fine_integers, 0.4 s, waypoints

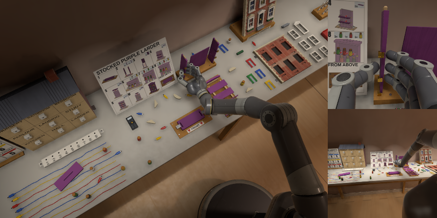R 813 -461 108, 85 -50 -17, -51 -86 0, 12, tips 0 -19 176, 30 16 178, 0 16 178, -30 16 178. Base. Camera 524 227 1300, 20 -33 -92, -84 -54 0
81312,-46124,10769,20948,-5805,17643,1170,0,-1882,17567,3034,1621,17800,0,1618,17800,-3034,1616,17800,0,0,0

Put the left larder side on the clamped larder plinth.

81309,-46125,10764,20948,-5805,17643,57,0,-1109,17571,3034,831,17807,0,832,17808,-3034,847,17813,-1,0,1
